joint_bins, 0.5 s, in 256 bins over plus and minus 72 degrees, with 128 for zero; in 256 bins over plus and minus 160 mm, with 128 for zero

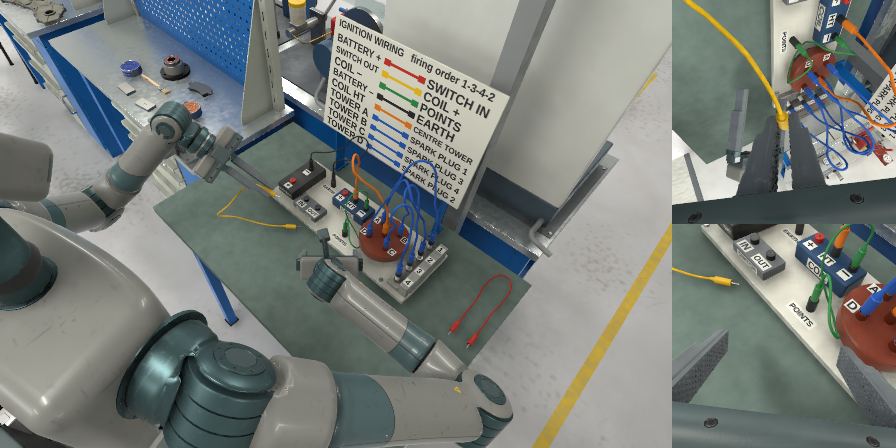R joints 42 46 -75 133 16 -67 56, 534 -111 105, 61 35 -71, 50 -87 0, 120. L joints 33 29 -23 127 71 -88 134, 533 66 261, 22 -72 -66, 91 -9 40, 11. Torso joints 854. Base. Camera 31 -410 1005, 53 30 -80, 49 -87 1

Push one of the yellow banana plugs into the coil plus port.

128 128 128 128 128 128 128 239 156 131 129 132 146 115 105 1 128 128 128 128
